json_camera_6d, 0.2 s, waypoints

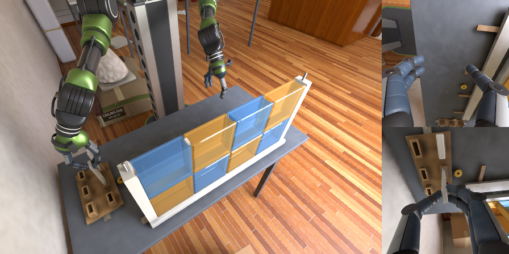R -335 124 639, 14 74 66, 84 -44 31, 4, tips 0 -12 144, 12 9 146, -12 9 146. L 115 -175 900, 2 65 76, 53 64 -56, 81, tips 0 50 145, 12 -49 147, -12 -48 146. Base. Camera 706, -3 -67 -74
{"right": {"position": [-0.335, 0.124, 0.639], "rotation": [-0.521, -0.515, 0.681, 0.843, -0.438, 0.313], "gripper": 0.004, "thumb": [0.000, -0.012, 0.144], "index": [0.012, 0.009, 0.146], "middle": [-0.012, 0.009, 0.146]}, "left": {"position": [0.115, -0.175, 0.900], "rotation": [0.849, -0.410, 0.333, 0.528, 0.638, -0.561], "gripper": 0.081, "thumb": [0.000, 0.050, 0.145], "index": [0.012, -0.049, 0.147], "middle": [-0.012, -0.048, 0.146]}, "base": [0.000, 0.000, 0.000]}

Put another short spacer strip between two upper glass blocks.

{"right": {"position": [-0.316, 0.088, 0.604], "rotation": [-0.521, -0.515, 0.681, 0.842, -0.439, 0.313], "gripper": 0.000, "thumb": [0.000, 0.014, 0.129], "index": [0.012, -0.012, 0.135], "middle": [-0.012, -0.012, 0.135]}, "left": {"position": [0.115, -0.175, 0.900], "rotation": [0.849, -0.410, 0.333, 0.528, 0.638, -0.561], "gripper": 0.082, "thumb": [0.000, 0.050, 0.145], "index": [0.012, -0.048, 0.147], "middle": [-0.012, -0.048, 0.146]}, "base": [0.000, 0.000, 0.000]}
